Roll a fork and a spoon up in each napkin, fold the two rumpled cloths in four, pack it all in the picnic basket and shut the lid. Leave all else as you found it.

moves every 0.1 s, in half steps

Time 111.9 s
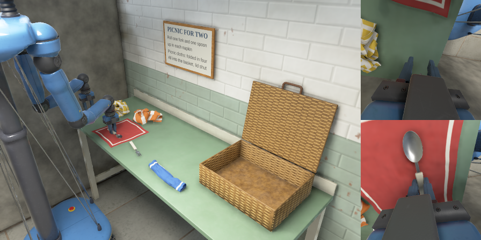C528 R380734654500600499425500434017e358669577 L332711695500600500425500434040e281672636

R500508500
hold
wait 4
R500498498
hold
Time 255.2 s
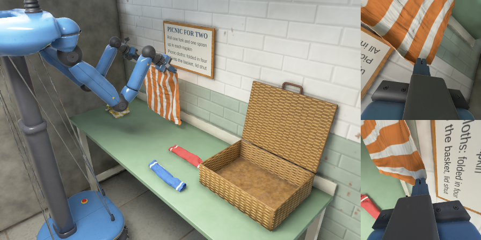C528 R487631656557564551547424544002e411655599 L428631721557564551419530551002e346653672

R500498498 L498498500516518514500
R500500498 L498500502511512510500
R500500498 L500500500507508505500
hold
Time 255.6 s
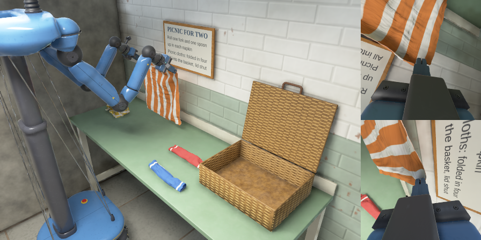C528 R487631656557564551547424544002e411655599 L428631721557564551424517563002e346654672

hold
hold
hold
hold
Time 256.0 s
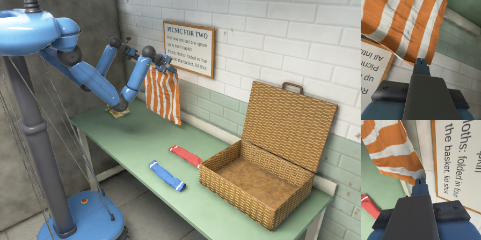C528 R487631656557564551547424544002e411655599 L428631721557564551425516564002e346654672

hold
hold
hold
L498498502
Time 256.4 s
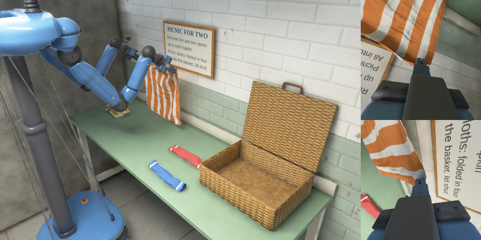C528 R487631656557564551547424544002e411655599 L428631721557564551424516563002e346654672

R498498502 L495498503 B500498500
R495498505 L495500505 B500497500
R493500507 L495500507 B500495500
R493500509 L493500509 B500494500
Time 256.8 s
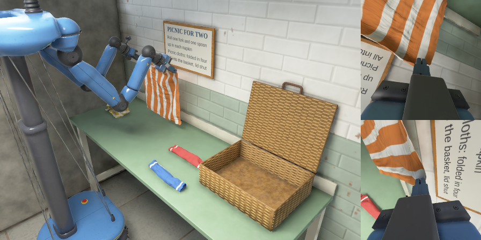C528 R487631656557564551547424544002e412656599 L428631722557564551425517563002e346654672

R490500511 L491498509 B499492500
R488500512 L488498510 B499491500
R486498514 L486500514 B500489500
R486498516 L485500518 B500488500
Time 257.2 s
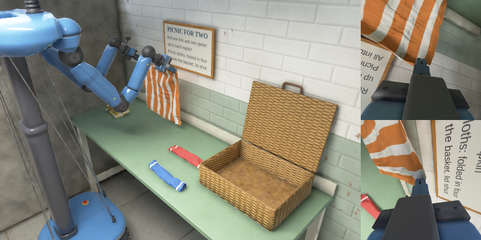C528 R487631656557564551547423544002e413656597 L427631721557564551425517563002e347654670

R485500520 L485500520 B499488501
R485500520 L483500520 B499487501
R481498521 L481498521 B500486500
R479498521 L481498521 B500485500
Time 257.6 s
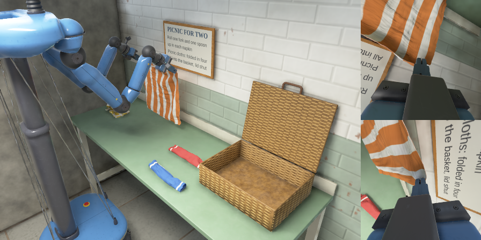C528 R487631656557564551547423544002e415656595 L427631722557564551424517563002e349655668

R481500521 L480500523 B499485500
R480500523 L480500523 B499484500
R478498525 L478498523 B499484500
R480498523 L478498523 B499484500
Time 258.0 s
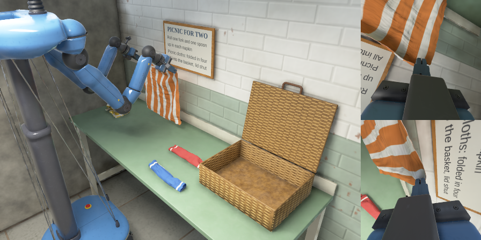C528 R487631656557564551547423544002e417656592 L427631721557564551424517563002e351655665

R480500523 L480498525 B499484500
R478500523 L480500525 B499484501
R480498523 L480500523 B500484501
R481498521 L481498521 B500485500
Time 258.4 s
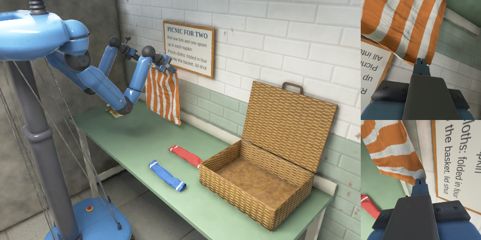C528 R487631656557564551547423544002e419656589 L427631722557564551424516563002e353655662

R483500522 L483498520 B499486500
R483500522 L483500522 B499487500
R483498518500502500500 L483500518 B500488500
R484498516 L484498516 B500489500
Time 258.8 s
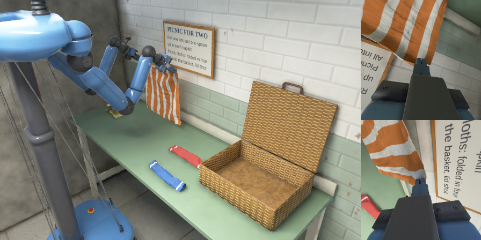C528 R487631656557564551548424544002e421655587 L428631721557564551424516563002e355655660

R486500516 L486500516 B499490500
R488500514 L490500515 B499491500
R490498511 L490500511 B500492500
R493498507 L491498509 B500494500
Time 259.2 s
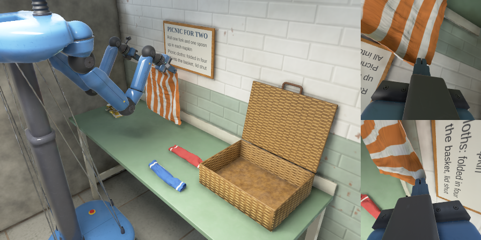C528 R487631656557565551548424544002e423655586 L428631721557564551424517563002e356655658

R495500505 L493498507 B500496500
R495500505 B500497500
L497500504
hold
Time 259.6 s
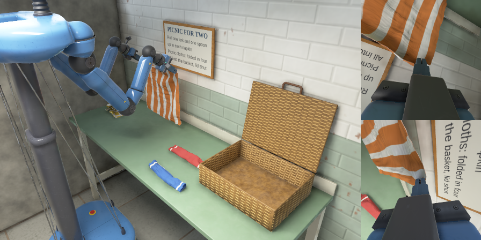C528 R487631656557565551548424544002e423655585 L428631721557564551424516563002e357655658

hold
hold
hold
hold
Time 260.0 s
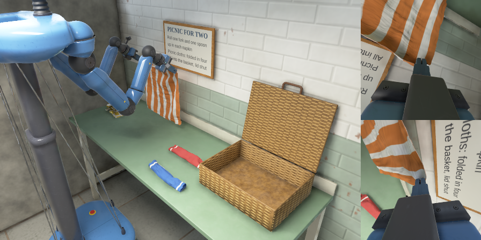C528 R487631656557565551548424544002e423655585 L428631721557564551424516563002e357655658

hold
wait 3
R506498501 L504498501
R512498502 L512498504
R524498502 L521498505
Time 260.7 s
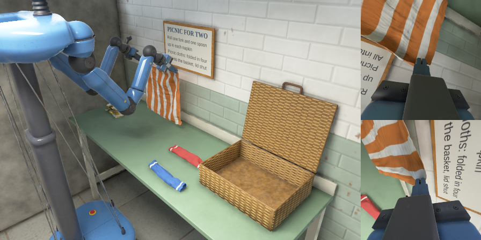C528 R489631656557565551548424544002e424654585 L429631722557564551424517563002e358655658

R536498503 L531496509
R546496507 L539496510
R549496507 L543496510
R544498502 L537498507
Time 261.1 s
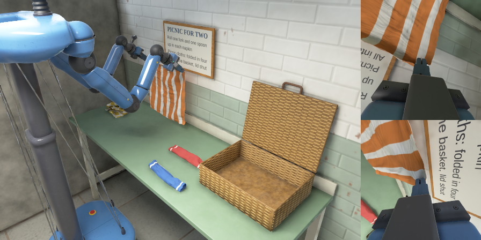C528 R499630657557565551548424544002e429651587 L438630724557564551424516563002e362652660

R531502498 L528502502
R514508490500500500500 L511508494500500502500
R495512481500500502500 L492514485
R478520472499500504500 L477520474497500504500
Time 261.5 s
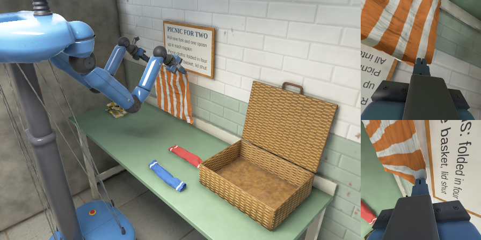C528 R501633655556566551549424544002e431651585 L440633722556565551424516563002e364651659

R468524469497500504500 L468524469
R466526469 L464526468497500504500
R464528468495500503500 L462528468497500504500
R464528466495500505500 L464528468497500504500
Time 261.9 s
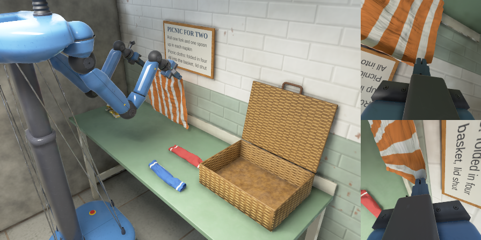C528 R495638649555568549550426546002e425657579 L433638716554567550424515563002e358657653

R464530466 L464530466495500505500
R463534466497500504500 L463534466495500505500
R461534466495500505500 L463536466495500505500
R461536466493500507500 L461536464495500505500
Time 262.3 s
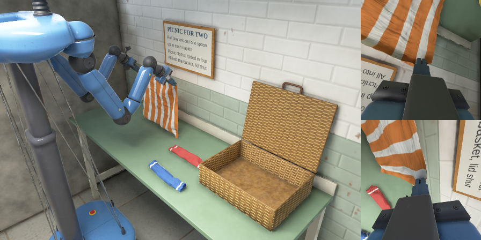C528 R485647640552571547553430548002e418662572 L424647708552571547423515562002e350662647

R461538464493500507500 L461538464495500507500
R459538464495500505500 L461538464495500507500
R459540464495500505500 L459538464493500507500
R461540464495500507500 L459540464493500507500
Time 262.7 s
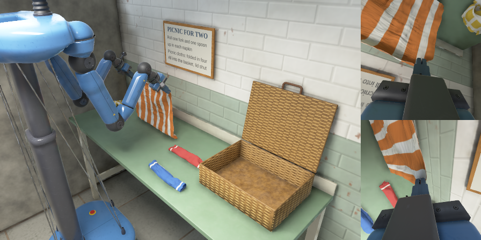C528 R477654633549575544555434551002e410667564 L416654701548575544422514562002e342666641

R461538464493500507500 L461540464495500505500
R461538464493500507500 L461538464495500505500
R459540464495500507500 L459538466495500507500
R459540464495500507500 L459540464493500507500
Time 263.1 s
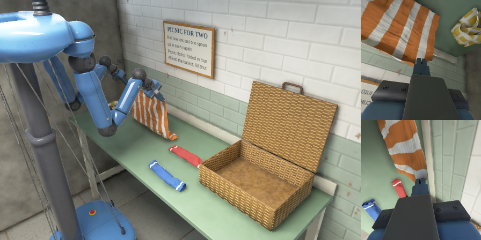C528 R467664624544580541559440554002e402669556 L406664691544580541422512561002e332669633

R461538464495500505500 L461540464493500505500
R461538464493500507500 L463538464495500507500
R461538464493500507500 L461538464495500507500
R463538466493500509500 L463538466493500509500
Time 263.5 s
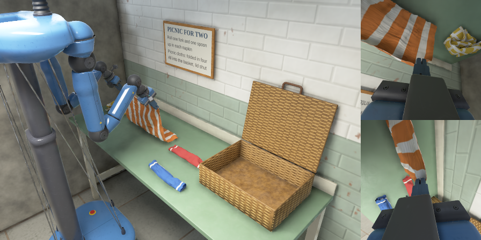C528 R460672617541583537561445556002e394671546 L398672684541583537421511560002e322671625

R464536468491500509500 L464536468491500509500
R466536469490500511500 L464536468490500511500
R466534469490500511500 L466534469490500511500
R466534469490500511500 L468534471490500511500
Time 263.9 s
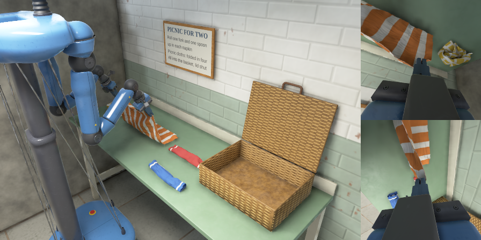C528 R451681609534589531566455560002e388671539 L389681676534589531420510559002e314671620

R466534469490500511500 L466534471490500511500
R466534469490500513500 L464534468490500513500
R466534469490500513500 L466534469490500513500
R466534469490500511500 L466534469490500511500
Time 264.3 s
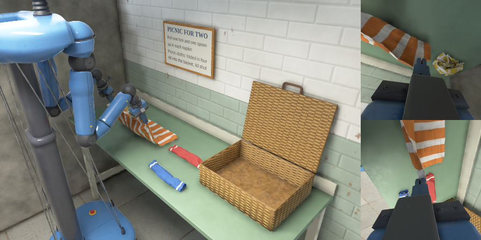C528 R443689602525594524569465563002e383670533 L382689670525594524419507559002e308670616

R466534471488500510500 L466534469490500511500
R466534471488500510500 L466534469490500511500
R466534469490500511500 L466534469490500511500
R466532469490500511500 L466532471490500511500
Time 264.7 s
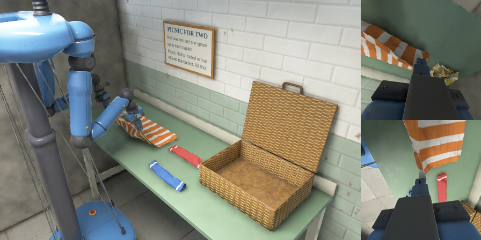C528 R436697595518597516571476566002e379668528 L374697663518597516419505558002e302668612

R466532469490500511500 L466532471490500511500
R470530473492500511500 L470530473490500511500
R475524478493500509500 L475524478493502509500
R482516483493500505500 L482516483495500505500
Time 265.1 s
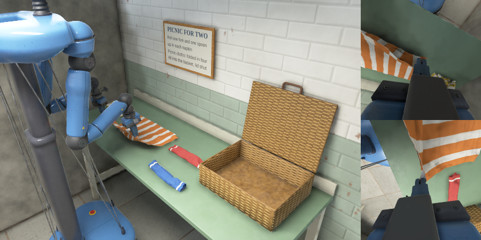C528 R430702590512599511573484567002e376667523 L368702657511599511419503559002e298667609

R489510490 L491510491
R495504495500500502500 L497504495500500502500
hold
hold
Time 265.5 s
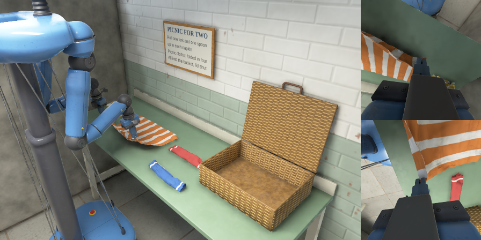C528 R429704588510599510573486567002e375666522 L367703656510599510419502558002e296666609

hold
hold
hold
R500500500
hold
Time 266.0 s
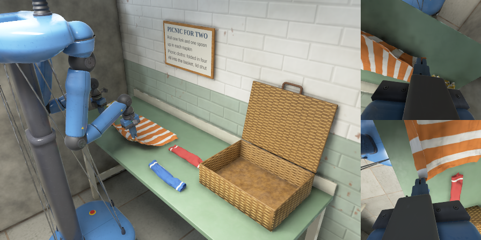C528 R429703588510599510573486567002e375666522 L367703656510599510419502558002e296667609

hold
hold
hold
hold
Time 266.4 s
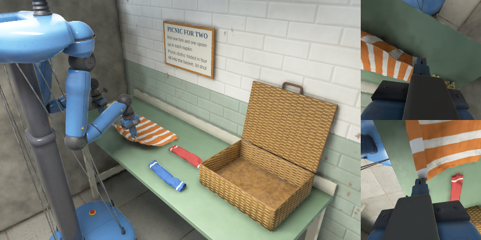C528 R429704588510599510573486567002e375666522 L367703656510599510419502558002e296667609

hold
hold
hold
hold
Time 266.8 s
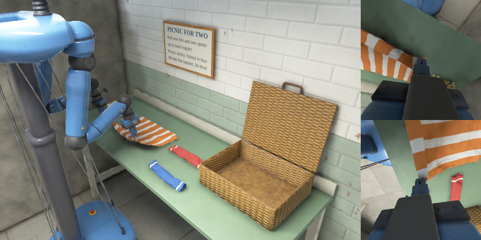C528 R429704588510599510573486567002e375666522 L367703656510599510419502558002e296667609

hold
hold
hold
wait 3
R504496501 L501498504500500498500
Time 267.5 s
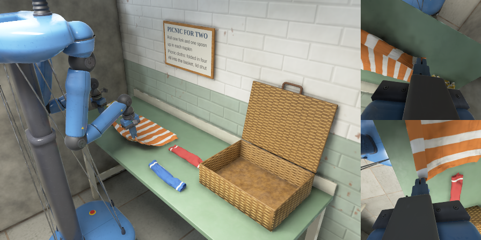C528 R429704588510599510573486567002e375666522 L367703656510599510419502558002e296667609

R510494503500500498500 L505494509
R517490509503502496500 L510488514503500496500
R525484512505502495500 L515484518505500495500
R532480513507500493500 L521482525507500493500
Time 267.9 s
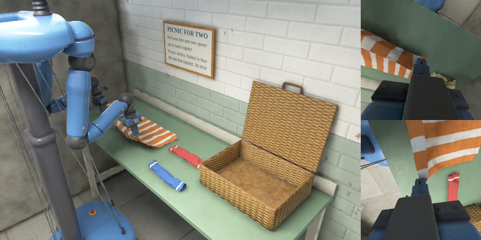C528 R432701590513598512573483566002e376667525 L369701659513598511419504558002e298667609

R536480515507500491500 L524480530507500491500
R536480519505500491500 L526480530507500491500
R537480524505500493500 L528480530507500493500
R537484526507500493500 L532484533507500493500
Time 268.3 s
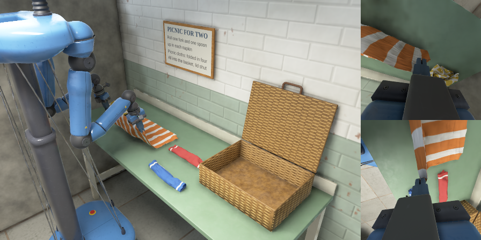C528 R440697594519597517572475565002e379669530 L375697666519597517419506559002e303669612

R536486530507500493500 L536486534507500493500
R538488532505500493500 L536488534507500495500
R538490532505500493500 L534490533507500495500
R536494532505500495500 L534494531505500495500
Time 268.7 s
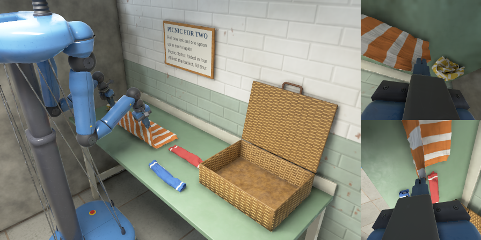C528 R447694601523595521570469564002e384670535 L382694672523595521420507559002e310670617

R534500529503500496500 L534498531505500497500
R534506529 L534506531
R534510529500500498500 L534510531
R534514529 L534512531
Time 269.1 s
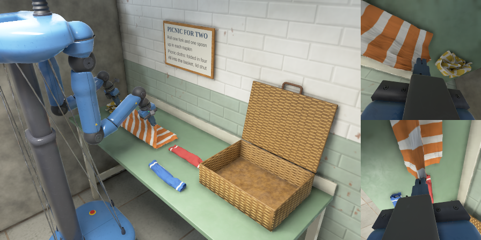C528 R455695607525594522570466564002e390671542 L390695679525594523420507560002e317671622

R534514529 L534514531500498498500
R534514529 L532514529
R532514529 L532514529
R532516529 L532516529
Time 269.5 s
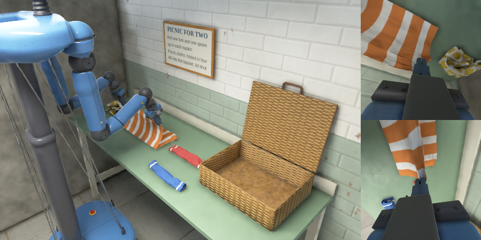C528 R464699615525594522569466564002e396671548 L398699687526594523420508559002e324671627

R530520527 L528520528
R527524524500502500500 L526522526500500502500
R523526520 L525526522
R523528520498500502500 L521528519500500502500
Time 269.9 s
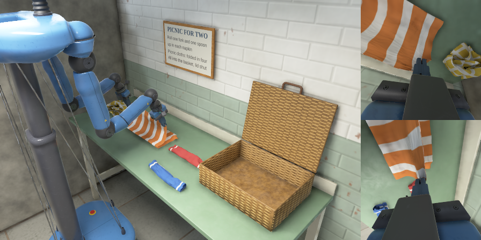C528 R470704621525594522570467563002e401670553 L405704693525594522420507559002e330670632

R522530517 L519530519498500502500
R521528519 L521530521
R521530519498500502500 L521530519500500502500
R522530517 L521528519500500502500
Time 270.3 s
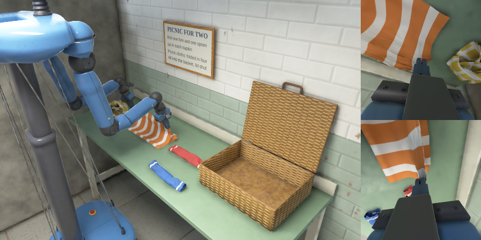C528 R475711625523595521570469564002e405669557 L409711697524595521420507559002e334669635

R522530517498500502500 L521530519498500502500
R522530517 L519530519
R520530517500500502500 L518528517500500502500
R516528514500500502500 L516528514500500502500
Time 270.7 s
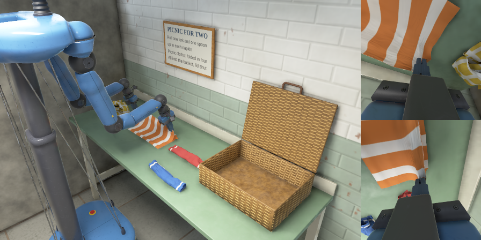C528 R479717629522596520571470564002e410667562 L414717701523595519420507559002e339667639

R514526512498500502500 L514528514500500502500
R513528510 L512526512500500502500
R515526510 L512526512
R513526510498500502500 L512526512498498502500
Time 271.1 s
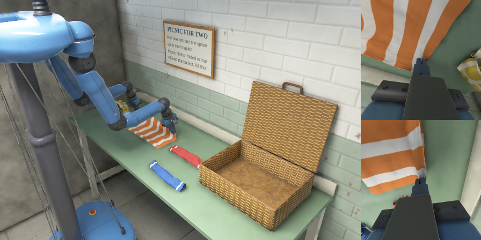C528 R483725632521596519571472565002e413666565 L417724704521596519420506559002e343666643

R513526510 L510526512
R511524510 L511522510500500502500
R509518507 L507520507
R505512505498500500500 L505512505
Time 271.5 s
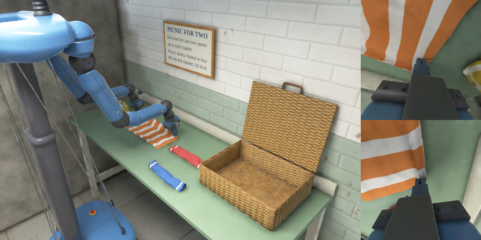C528 R485730635520596518571473565002e417664568 L420730706520596518420506559002e346664646

R504508501 L502508502
R502502500 L502502502
R500500500
hold
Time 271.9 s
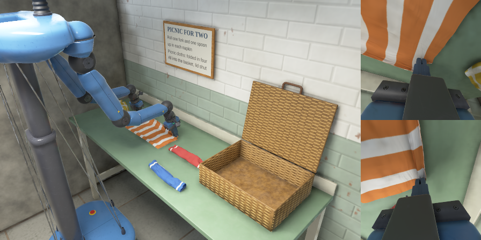C528 R486731635520597517571474565002e417663569 L420731707520596518420506559002e347664646

hold
R500502498 L498502500
R500504498500502502500 L498506502498500502500
R500508498 L498508502
R500510498500500500500 L498510502
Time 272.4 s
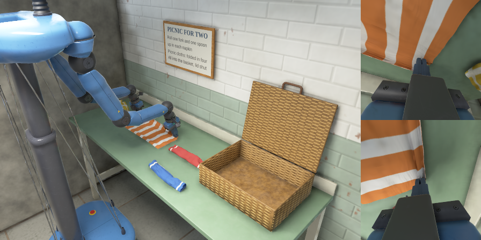C528 R486732635519597517572475565002e418663569 L420732707519597517420506559002e348663647

R498508498 L498510502
R498506498500500500500 L498506502
hold
L498500500
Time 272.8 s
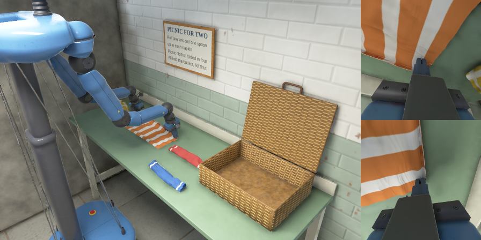C528 R485734635519597517572474565002e418663569 L420734707519597517420506559002e348663647

R500500500500500500500
hold
R500500500500500500518 L500500502500498500518
hold
R500498498 L498498500
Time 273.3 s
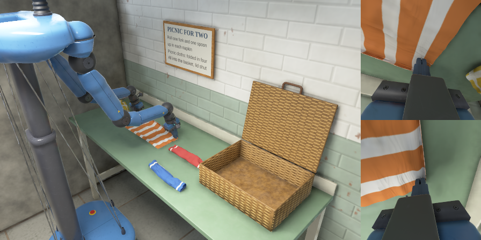C528 R485734635519597518572474565002e418663569 L420734707519597516419506559008e348663647

hold
hold
hold
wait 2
R502498502 L500498500500500502500
